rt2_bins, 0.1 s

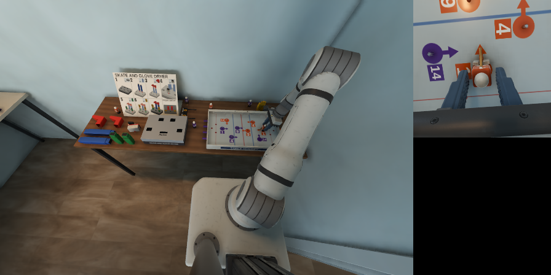R 554 -207 856, 0 21 -98, 100 0 0, 36. Base. Head 3 58. Camera -7 153 1584, 53 2 -85, 5 -100 0

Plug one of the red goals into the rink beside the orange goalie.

0 128 127 135 128 128 128 172 128 128 128 128 128
